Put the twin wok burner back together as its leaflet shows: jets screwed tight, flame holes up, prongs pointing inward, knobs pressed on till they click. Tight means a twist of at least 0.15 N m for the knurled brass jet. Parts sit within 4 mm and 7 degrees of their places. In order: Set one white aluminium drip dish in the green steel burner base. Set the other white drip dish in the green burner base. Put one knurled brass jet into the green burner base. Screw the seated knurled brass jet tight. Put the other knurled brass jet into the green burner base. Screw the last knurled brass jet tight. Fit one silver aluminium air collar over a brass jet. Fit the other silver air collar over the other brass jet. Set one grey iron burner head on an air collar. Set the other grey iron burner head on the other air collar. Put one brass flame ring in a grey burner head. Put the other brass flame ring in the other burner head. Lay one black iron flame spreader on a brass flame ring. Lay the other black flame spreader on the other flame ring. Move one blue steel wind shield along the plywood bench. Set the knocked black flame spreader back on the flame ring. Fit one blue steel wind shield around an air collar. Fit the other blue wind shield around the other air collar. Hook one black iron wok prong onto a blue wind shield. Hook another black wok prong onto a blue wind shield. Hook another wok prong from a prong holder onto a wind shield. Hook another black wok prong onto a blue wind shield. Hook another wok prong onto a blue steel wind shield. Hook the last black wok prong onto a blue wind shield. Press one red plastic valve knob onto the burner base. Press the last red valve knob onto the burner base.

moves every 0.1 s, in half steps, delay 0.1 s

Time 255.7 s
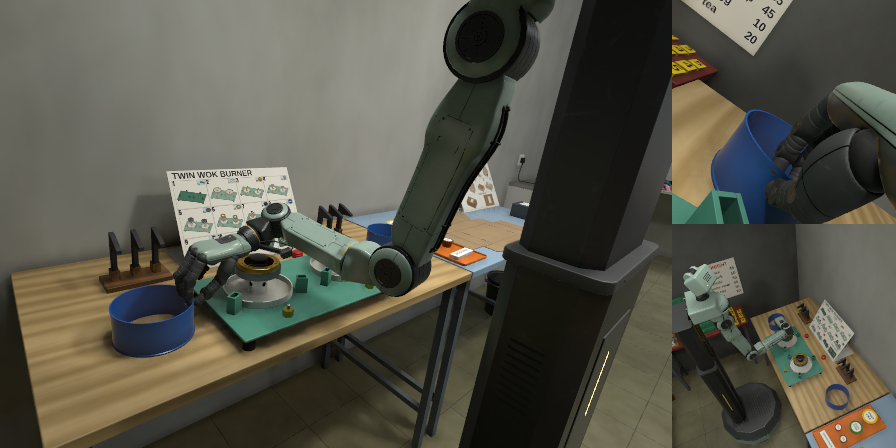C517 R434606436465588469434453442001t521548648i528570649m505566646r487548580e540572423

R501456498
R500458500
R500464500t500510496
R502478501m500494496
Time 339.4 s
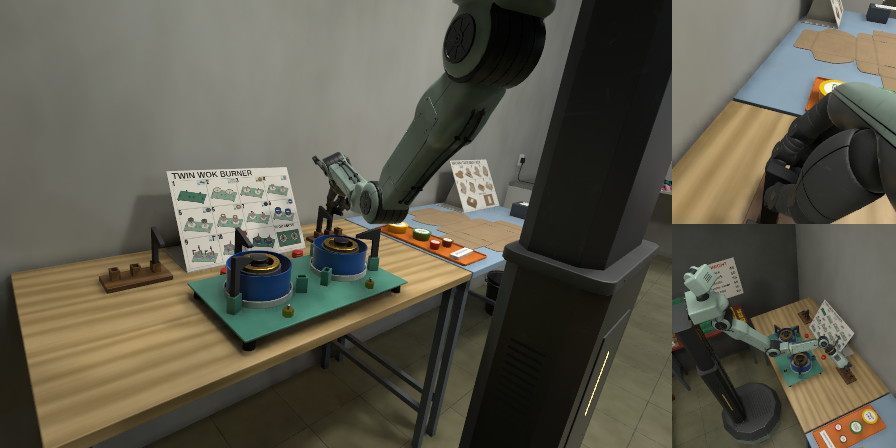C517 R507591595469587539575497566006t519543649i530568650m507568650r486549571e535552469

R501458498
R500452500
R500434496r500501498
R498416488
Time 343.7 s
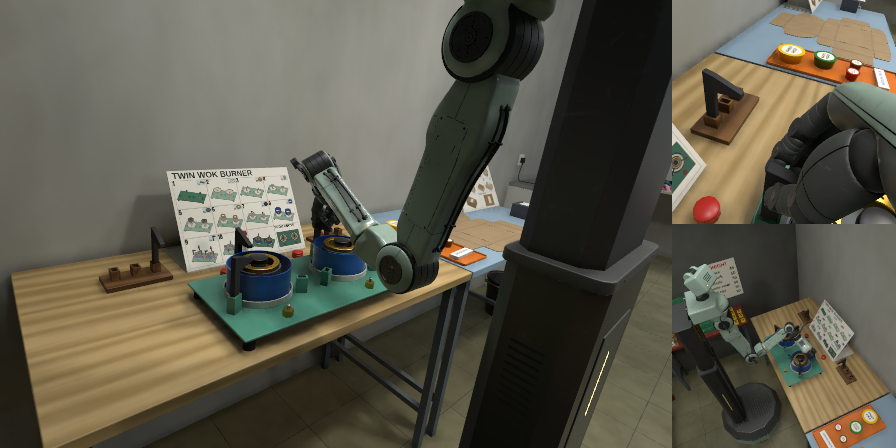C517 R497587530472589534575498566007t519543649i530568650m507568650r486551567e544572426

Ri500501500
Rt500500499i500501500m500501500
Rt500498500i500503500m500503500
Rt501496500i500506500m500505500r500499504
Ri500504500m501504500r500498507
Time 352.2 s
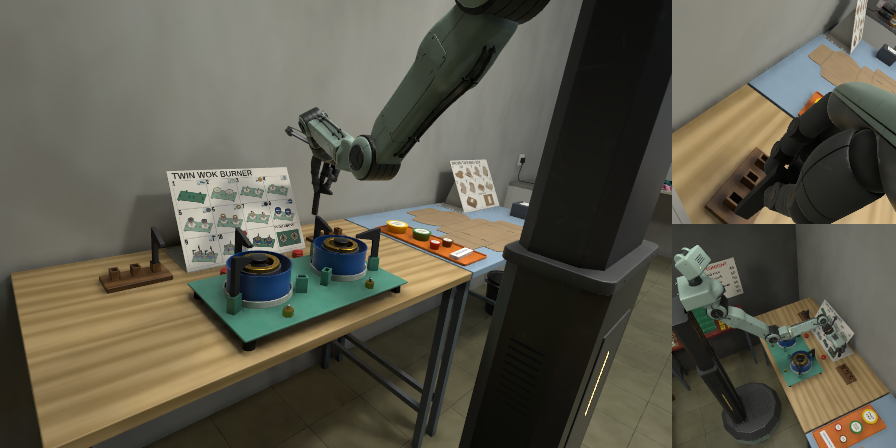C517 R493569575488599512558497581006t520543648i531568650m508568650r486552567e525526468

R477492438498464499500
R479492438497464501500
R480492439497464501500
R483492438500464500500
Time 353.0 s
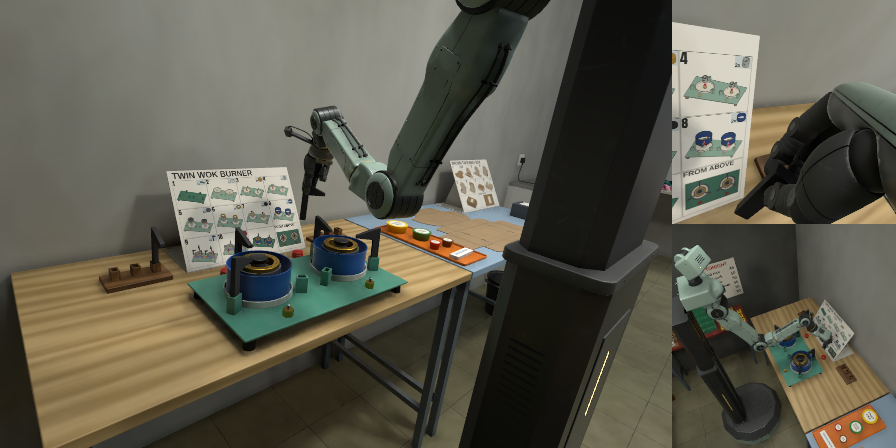C517 R485565547485599504506497600006t520543648i531568650m508568650r486552567e536542446

R499492441497464501500
R501490442498464499500
R506490441498464499500
R508492442497464501500
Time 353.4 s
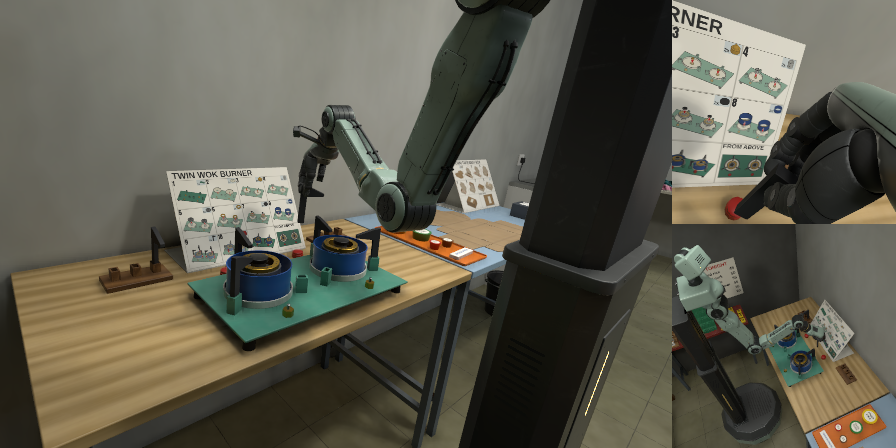C517 R484564534485599499479497598006t520543648i531568650m508568650r486552567e541545439

R512492442497464501500
R515492441498462499500
R518494443500462500500
R520494443498464499500
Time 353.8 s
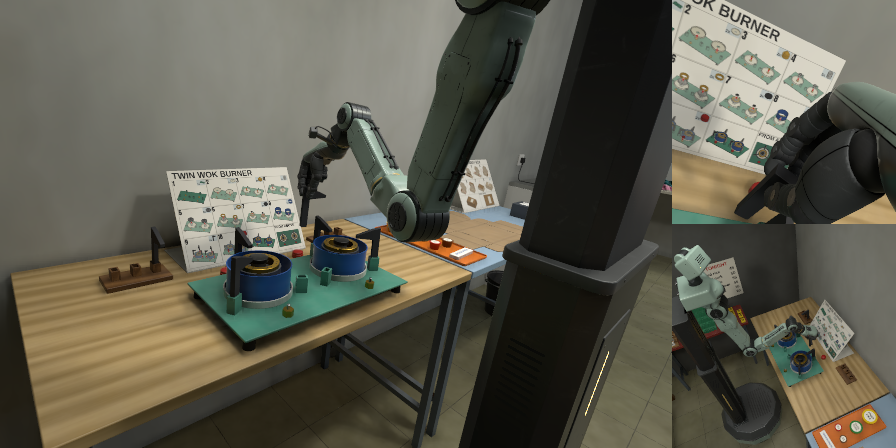C517 R487562520486599495452497588006t520543648i531568650m508568650r486552567e546548432

R525494443498464499500
R526496444498464499500
R528498445498464499500
R529500443497464501500
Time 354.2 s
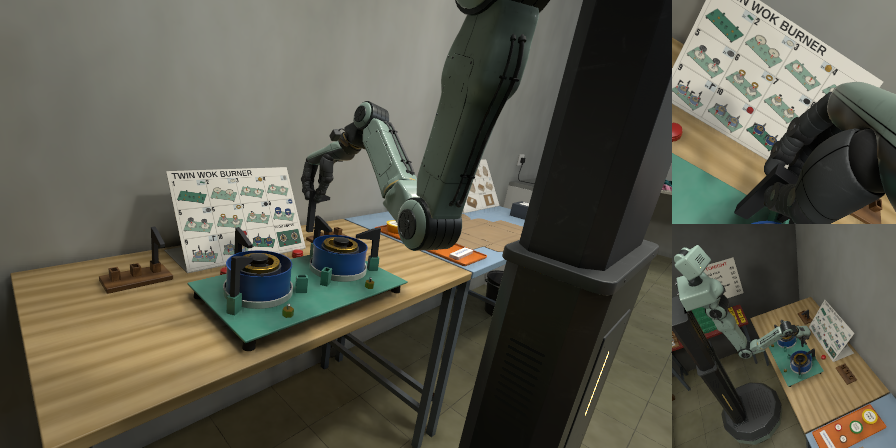C517 R493561508489599492430497571006t520543648i531568649m508568650r486552567e551549426

R532502442498464499500
R535506443498464499500
R535514443496464498500
R535522445496464498500t504531487i496484493m499485493
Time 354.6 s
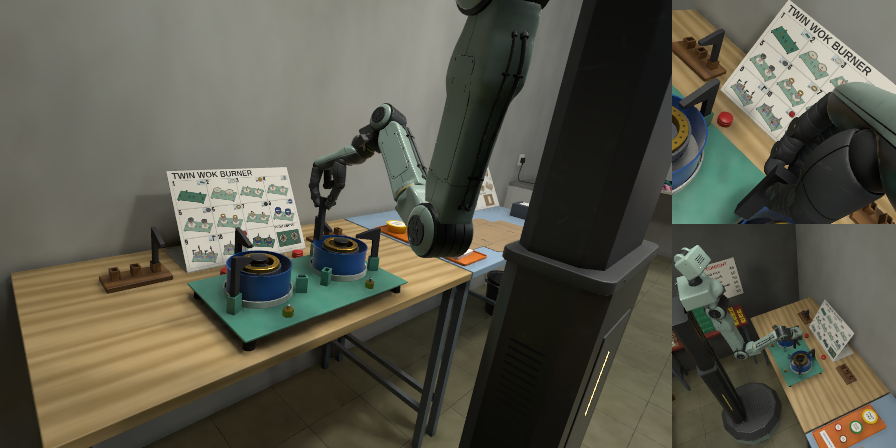C517 R500562495491599490413497549006t520543648i531568649m508568650r486552567e554550419

R528534455498472499500
R520542469498480499500
R511528485
R503508497
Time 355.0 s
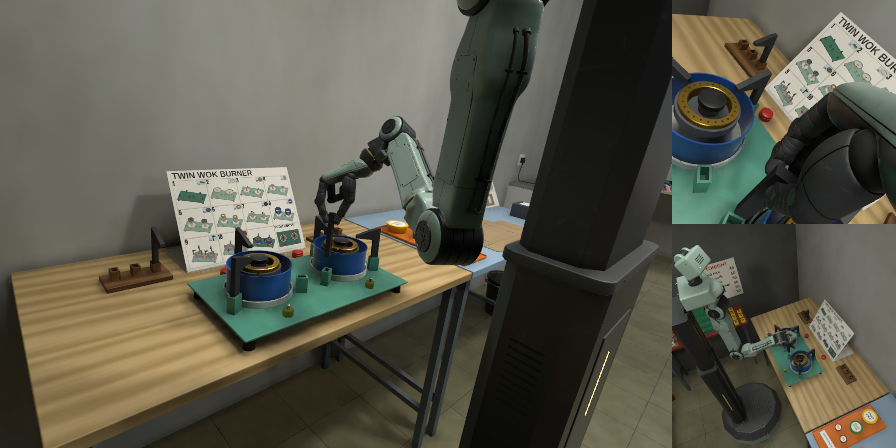C517 R506570486494599488405498532006t520543649i531568650m508568650r486552567e556551412

hold
hold
R500514500501498498500
R498528499503496499500
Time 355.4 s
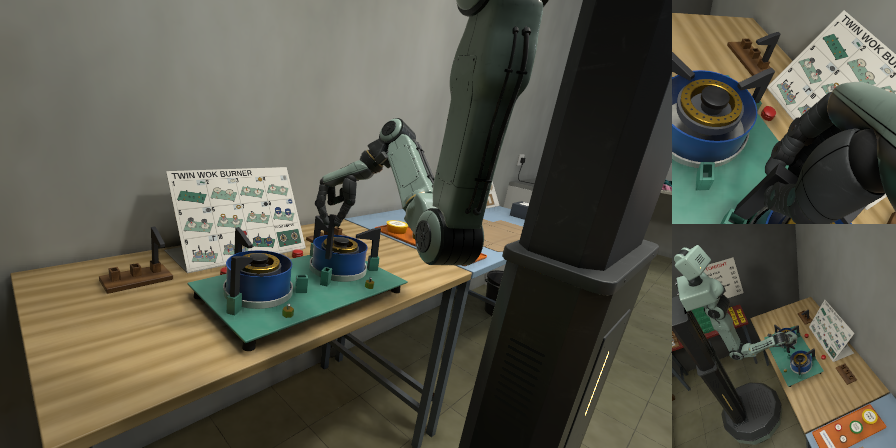C517 R506571486494599488405498532006t520543649i531568650m508568650r486552567e557551412

R499532497504496500500
R498528499
R498524499502498501500
R500520500
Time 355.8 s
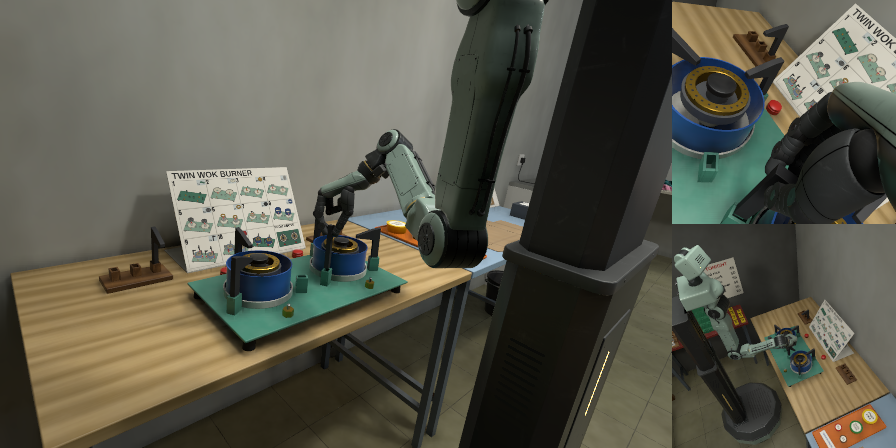C517 R505578486495599490404498529006t520543649i531568650m508568650r486552567e557551409

hold
R500502500
hold
hold
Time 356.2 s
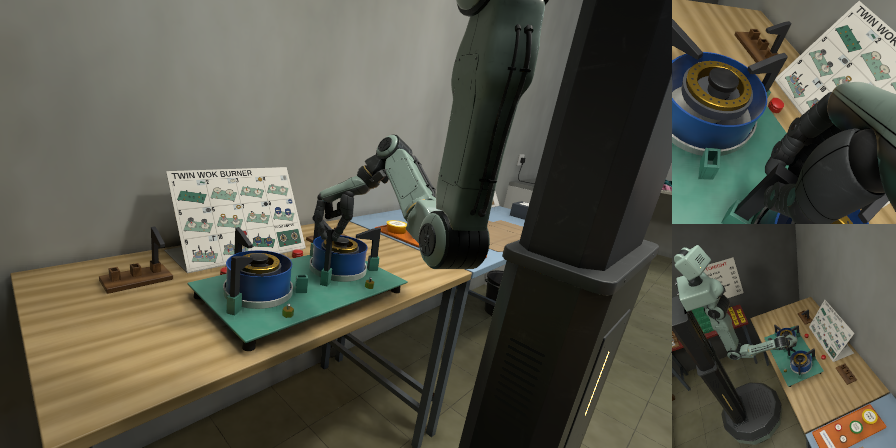C517 R505580486495599490404498529006t520543649i531568650m508568650r486552567e557551408

R500510500
R500522500
R500526500
R500522500
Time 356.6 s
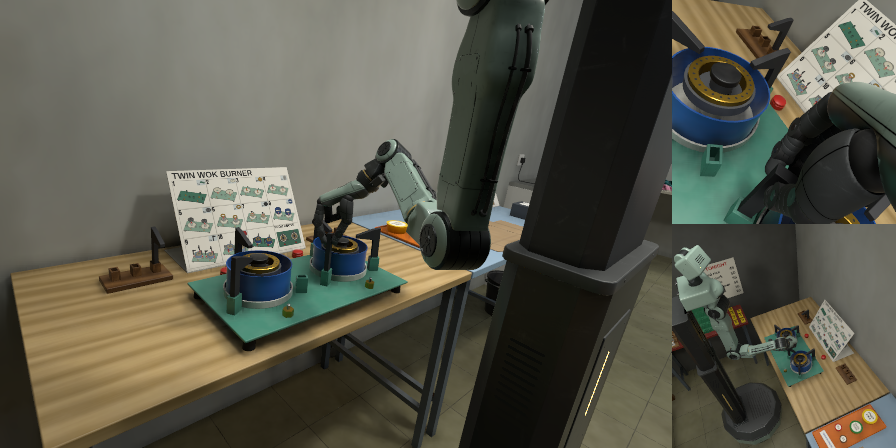C517 R505584486495599490404498529006t520543649i531568650m508568650r486552567e558551408

R501514498
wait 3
R500500500t501516495i498491497m500492497
Rt501500500i500499500m500499500
Rt500499500i500501500m500501500
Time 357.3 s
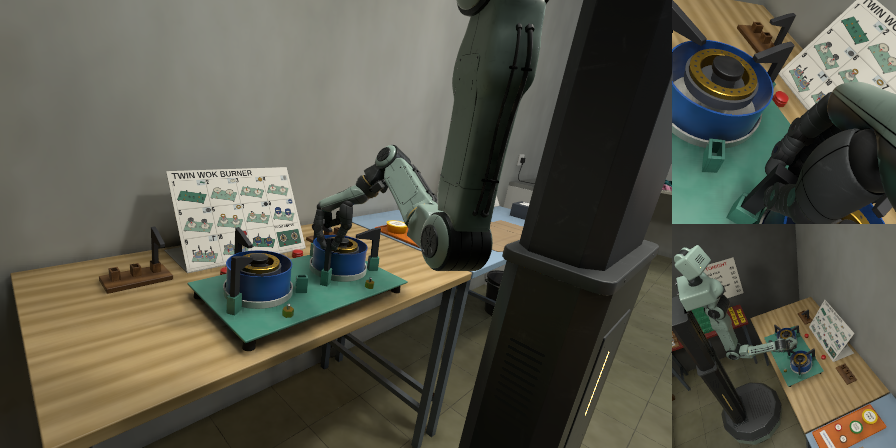C517 R505586486495599490404498529006t520543649i530568650m508568650r486552567e558551406

hold
Rt500500499i500501499m500501499
Ri500501500m500501500
Rt500496500i500505500m500505500r500500501
Rt500496500i500506500m500505500r500498505
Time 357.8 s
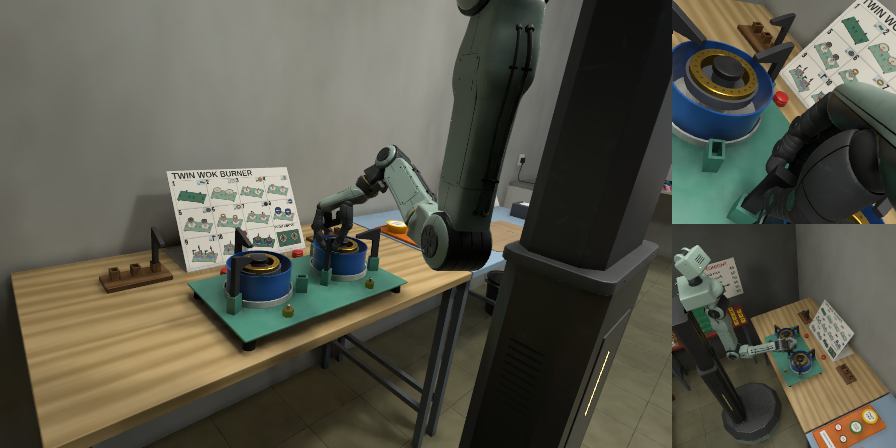C517 R505586486495599490404498529011t520540648i531570650m508570650r486552567e558551406

Rt500497500i500504500r500499506
Ri500501500r500499506
R500486500t500501500r500499506
R500462500r500499505
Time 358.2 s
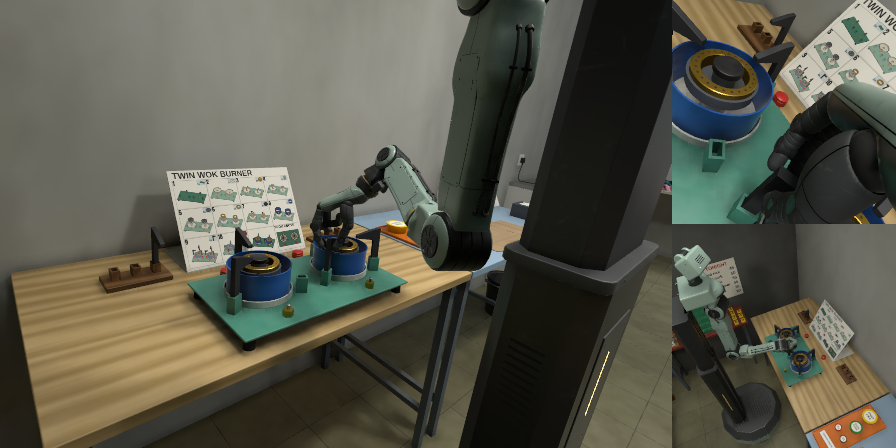C517 R505586486495599490404498529019t520537648i531575650m508575650r486550574e558551406

R491438500501498498500r500498505
R473420501503494499500r500499503
R447426501505488498500
R420450503510480498500
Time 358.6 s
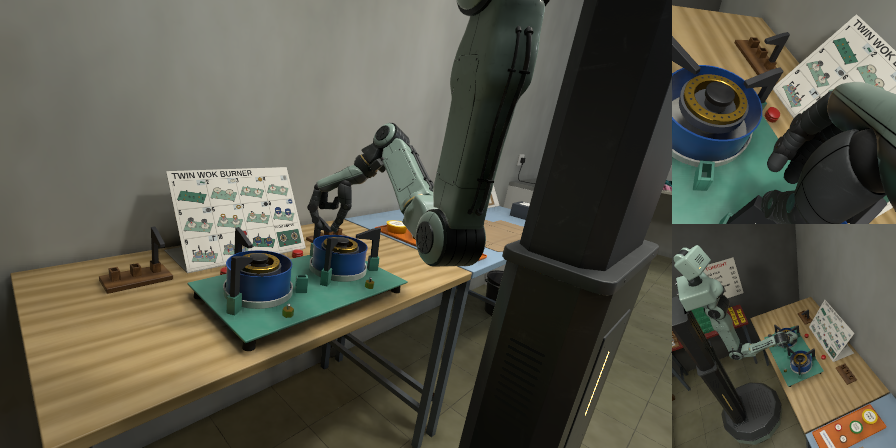C517 R501571486496600492403498526018t520538649i531575650m508575650r487548579e557551411

R401474503512476498500
R394492502512474498500
R394504502513474501500
R394510502514474502500
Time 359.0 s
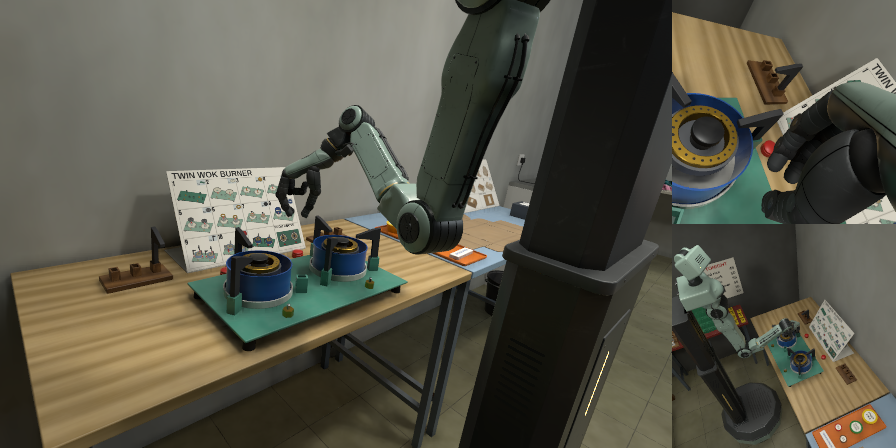C517 R480567487499600500400499507018t520538649i531575650m508575650r487548580e550550423

R395514500514474502500
R397518501514474504500
R396520503513474506500
R396520503513474506500
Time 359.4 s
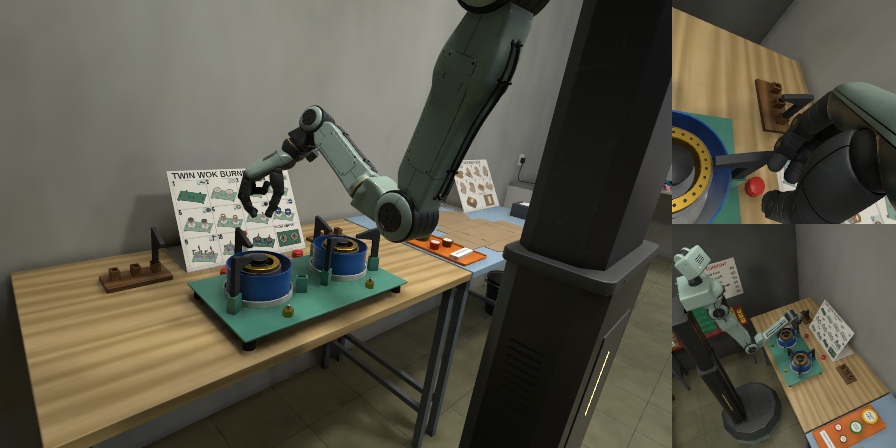C517 R457570488498599510401499487018t520538649i531575650m508575650r487548580e540547430

R398520504513474506500
R399520502515474506500
R399520502515474506500
R398520504514474508500
